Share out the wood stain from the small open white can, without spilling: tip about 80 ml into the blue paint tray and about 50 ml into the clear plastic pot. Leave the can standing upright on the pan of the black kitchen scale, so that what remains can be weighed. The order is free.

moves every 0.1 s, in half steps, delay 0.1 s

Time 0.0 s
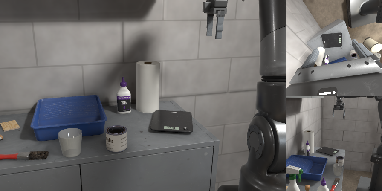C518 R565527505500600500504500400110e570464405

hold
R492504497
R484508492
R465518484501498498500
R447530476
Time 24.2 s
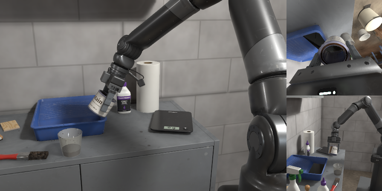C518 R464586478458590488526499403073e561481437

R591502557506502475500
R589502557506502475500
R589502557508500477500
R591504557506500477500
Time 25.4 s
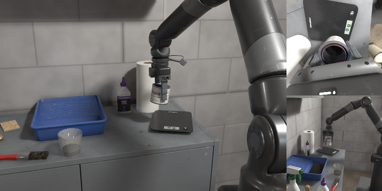C518 R520588514505600501524500403073e563481437

R566534543506500483500
R547548528504502489500e501524528
R526560517503500492500e500528532
R510562508501500496500
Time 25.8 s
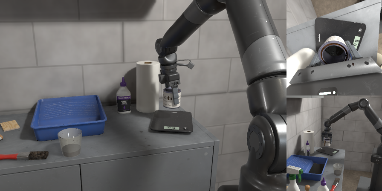C518 R532596522516599504524500403073e563486442

R503560503
R501546498
R499528497
R498510499
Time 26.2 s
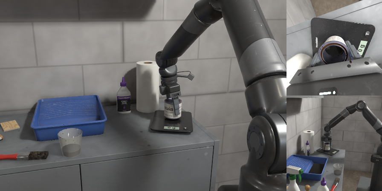C518 R533607522517598504524500403073e562491447

R500502500
hold
hold
R500500500
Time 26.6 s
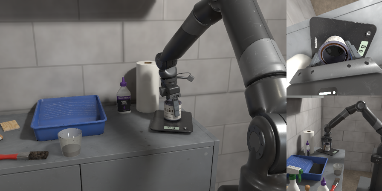C518 R533608522517598504524500403073e561491448

R500502500
R500506500
R500506500
R500506500
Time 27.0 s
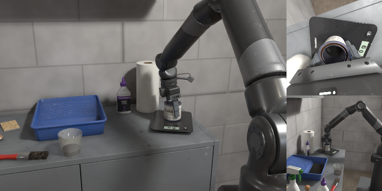C518 R533609522517598504524500403073e561492448

R500498500
hold
hold
R500500500
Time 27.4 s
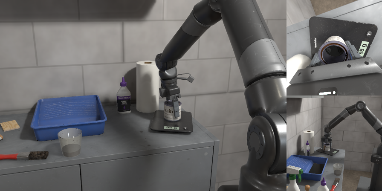C518 R533609522517598504524500403073e561492448

hold
hold
R500500500500500500519
hold
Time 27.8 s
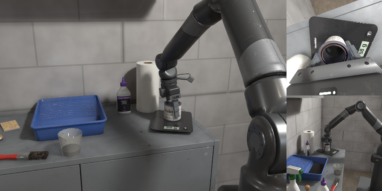C518 R533609522517598504524500403073e561492448

hold
hold
hold
hold
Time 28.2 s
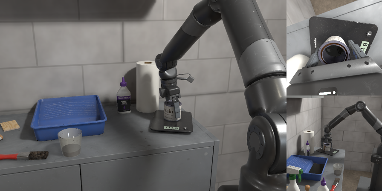C518 R533609522517598504524500403092e561492448

R500498500500500500510
R498490499
R496478499500500500503
R492460497
